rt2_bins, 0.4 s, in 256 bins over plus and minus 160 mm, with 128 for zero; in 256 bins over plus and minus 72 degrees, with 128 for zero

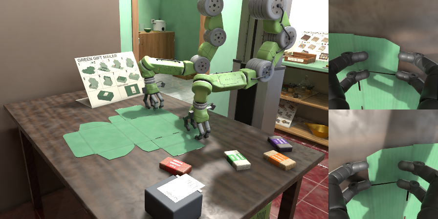R 391 -224 7, -11 19 -98, -9 98 20, 47, tips 18 -31 133, 18 31 131, -18 31 131, -18 -30 130. L 358 145 8, -8 -21 -97, -8 98 -20, 47, tips 18 31 134, 18 -32 130, -18 -32 130, -18 30 130. Base. Camera 1003 1071 544, -43 -83 -35, -89 45 2

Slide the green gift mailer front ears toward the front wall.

0 171 127 145 128 120 126 173 128 127 128 128 128 128 128 128 128 128 129 127 170 138 144 128 119 130 170 128 130 128 128 128 128 128 128 128 128 127 127 128 128 128
